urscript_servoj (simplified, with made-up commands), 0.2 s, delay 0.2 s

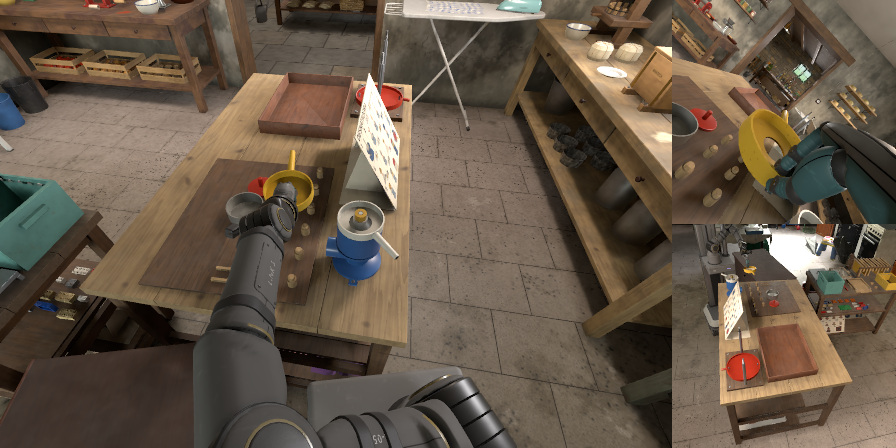R joints -108 53 -89 116 30 17 31, 500 209 249, 38 -6 -92, 90 -19 38, 0, tips 12 32 105, 17 42 105, 3 46 105. Torso joints 571. Base. Head -6 49. Camera 17 152 740, 66 -7 -75, -10 -99 0
servoj([-1.8914, 0.9279, -1.5526, 2.0188, 0.5259, 0.2890, 0.5371])
rq_move(255)
set_thumb([0.012, 0.032, 0.105])
set_index([0.017, 0.042, 0.105])
set_middle([0.003, 0.046, 0.105])
set_torso([0.571])
set_base([0.000, 0.000, 0.0000])
set_head([-0.1007, 0.8516])

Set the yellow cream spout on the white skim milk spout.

servoj([-1.8484, 1.2589, -1.6436, 1.9894, 0.5504, 0.5670, 0.8196])
set_thumb([0.015, 0.044, 0.101])
set_index([0.017, 0.039, 0.104])
set_middle([0.004, 0.043, 0.103])
